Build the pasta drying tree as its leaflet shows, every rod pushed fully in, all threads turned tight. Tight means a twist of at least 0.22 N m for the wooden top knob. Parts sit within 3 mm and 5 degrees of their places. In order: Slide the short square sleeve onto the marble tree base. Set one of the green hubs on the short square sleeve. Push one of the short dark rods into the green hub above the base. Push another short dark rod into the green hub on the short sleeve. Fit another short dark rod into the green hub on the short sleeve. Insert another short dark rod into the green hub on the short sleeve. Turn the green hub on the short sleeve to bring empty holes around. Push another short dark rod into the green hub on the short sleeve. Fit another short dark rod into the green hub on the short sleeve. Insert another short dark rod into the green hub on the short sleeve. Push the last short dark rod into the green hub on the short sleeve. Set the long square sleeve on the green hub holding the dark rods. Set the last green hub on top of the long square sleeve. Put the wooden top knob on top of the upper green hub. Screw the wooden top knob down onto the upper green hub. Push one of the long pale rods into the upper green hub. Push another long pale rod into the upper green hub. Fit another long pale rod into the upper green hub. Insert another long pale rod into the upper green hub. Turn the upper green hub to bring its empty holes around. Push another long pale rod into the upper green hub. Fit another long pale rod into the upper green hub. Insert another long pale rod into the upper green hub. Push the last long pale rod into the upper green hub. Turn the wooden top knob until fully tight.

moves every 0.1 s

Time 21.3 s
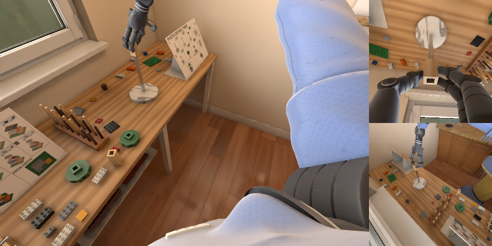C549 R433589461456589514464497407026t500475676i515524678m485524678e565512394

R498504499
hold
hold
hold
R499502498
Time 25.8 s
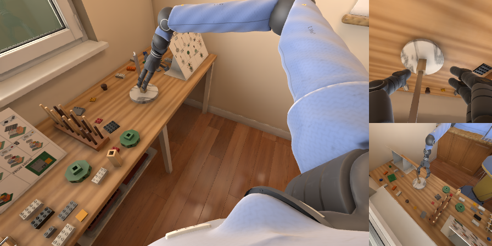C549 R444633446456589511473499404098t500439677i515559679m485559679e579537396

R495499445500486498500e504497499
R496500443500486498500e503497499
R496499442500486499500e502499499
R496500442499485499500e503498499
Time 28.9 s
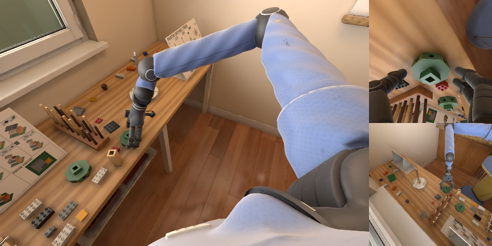C549 R431659371459590485533499405112t500432677i515567678m485566678e567549399

R497506498
R498503499
hold
hold
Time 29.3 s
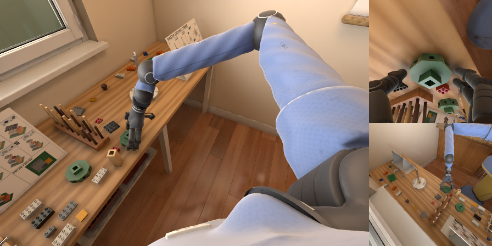C549 R430661371459590485533500405112t500432677i515567678m485566678e566551399

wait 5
Rt500507500i500496500m500496500
hold
Rt500505500i500496500m500496500
Ri500496500m500496500
Ri500495500m500496500
Rt500501500m500496500
Rt500502500i500495500m500496500
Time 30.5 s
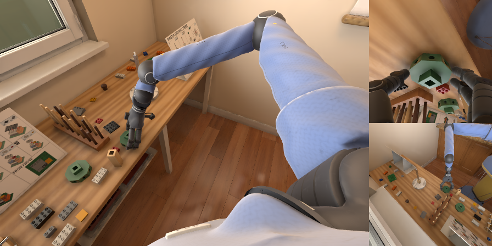C549 R430661371459590485533500405098t500438677i515559678m485559678e566551399

Rt500503500i500495500m500496500
Rt500503500i500495500m500496500
Rt500503500i500495500m500495500
Rt500503500i500495500m500495500
Rt500503500i500500499m500495500
Rt500499500i500499500m500500499
Rt500509500i500493500m500494500
Rt500518499i500486499m500487499
Rt500525497i500482498m500482498
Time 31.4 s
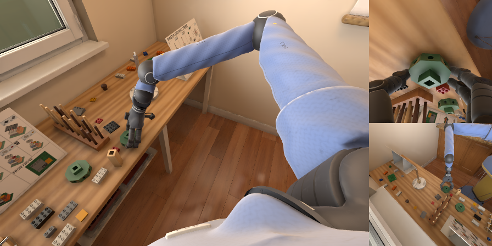C549 R430661371459590485533500405088t500442677i515553678m485553678e566551399

Ri500482498
Rt500525497i500480498m500480498
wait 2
R500491499
R500480499
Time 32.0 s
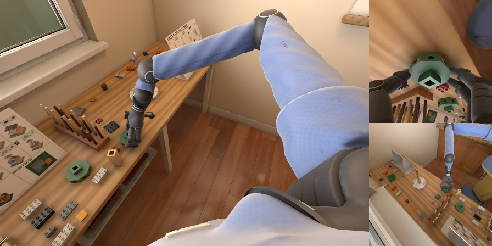C549 R430659371459590485532499405086t500444677i515552678m485552678e567550399

R500468503e505482499
R500460509e505475498
R500456521e509473498
R500455532500499500500e510474497
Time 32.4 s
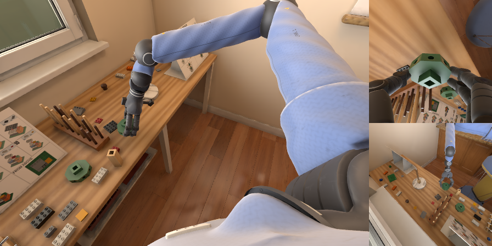C549 R430644376459590486532500405086t500444677i515552678m485552678e569540399

R500456541500498500500
R502461545500498499500
R501459547
R501460546501499499500
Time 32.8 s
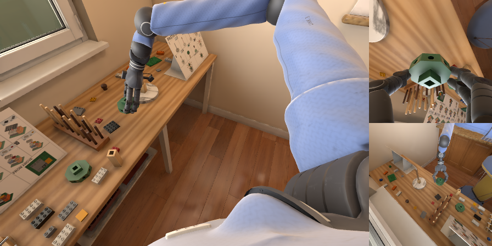C549 R431626395459590484535499406086t500444677i515552678m485552678e572529397

R501461546501498499500e495476497
R501461546e493476497
R501460546501499500500e490478497
R501460546501498500500e487478497
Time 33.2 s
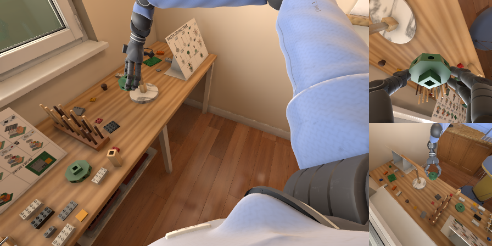C549 R432607419460590483538500407086t500444677i515552678m485552678e569519395

R501460546
R501460546501499499500
R501461546501499499500
R501461546501499500500
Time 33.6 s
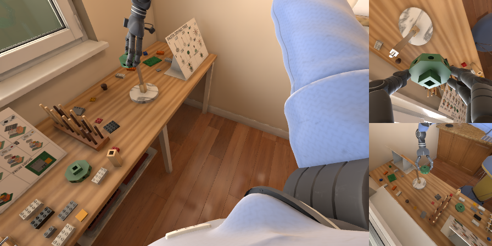C549 R433590440460590482540499408086t500444677i515552678m485552678e561509394

R500462544501499500500
R500465541501499499500
R500471535501499499500
R500481528501499499500
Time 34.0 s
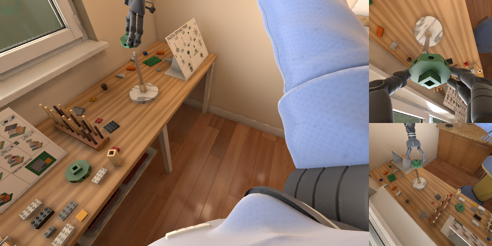C549 R434577457461590481542499409086t500444677i515552678m485552678e546500391

R500497517
R500511507
R501513501
R500507498
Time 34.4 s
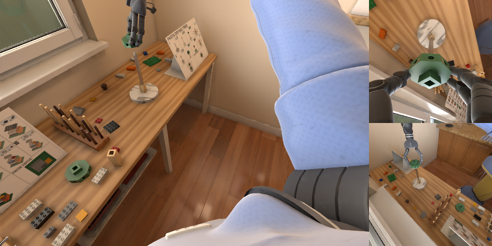C549 R434581461461590481542499409086t500444677i515552678m485552678e541501391

hold
hold
hold
hold
R500499499
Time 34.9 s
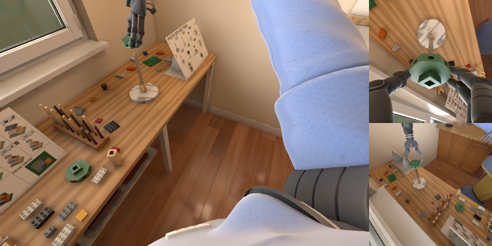C549 R434581461462590482542500409086t500444677i515552678m485552678e541501392

hold
hold
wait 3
R500501498
R500503498
